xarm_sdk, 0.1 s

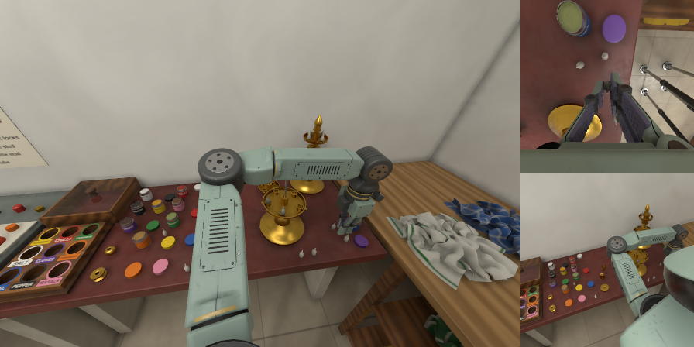R 480 -420 92, 0 0 -100, -98 20 0, 10. Base. Camera 238 -32 566, 76 -29 -58, -36 -93 0
arm.set_servo_cartesian([479.6, -419.7, 91.5, -179.8, -0.2, -101.6])
arm.set_gripper_position(72)
base.move(0.0, 0.0, 0.0)

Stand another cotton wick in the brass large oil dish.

arm.set_servo_cartesian([500.6, -406.5, 131.4, -180.1, -0.1, -102.9])
arm.set_gripper_position(63)
base.move(-0.1, 0.2, 0.0)
